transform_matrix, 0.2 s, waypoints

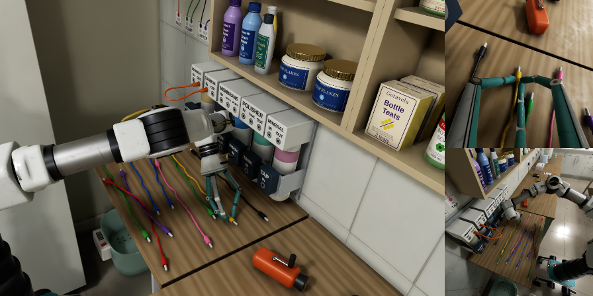R 641 -282 7, -3 -63 -78, -98 19 -11, 7, tips 0 -15 196, 8 4 196, 1 6 193. Base. Camera 126 -899 780, 51 67 -54, 82 -57 8
matrix: -0.217 -0.976 -0.032 0.641 -0.754 0.188 -0.629 -0.282 0.620 -0.112 -0.776 0.007; gripper: 0.007; thumb: 0.000 -0.015 0.196; index: 0.008 0.004 0.196; middle: 0.001 0.006 0.193
base: 0.000 0.000 0.000

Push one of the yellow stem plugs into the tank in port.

matrix: -0.209 -0.977 -0.042 0.639 -0.756 0.189 -0.627 -0.284 0.620 -0.099 -0.778 0.000; gripper: 0.052; thumb: 0.000 0.022 0.180; index: -0.032 -0.018 0.170; middle: 0.033 -0.018 0.172
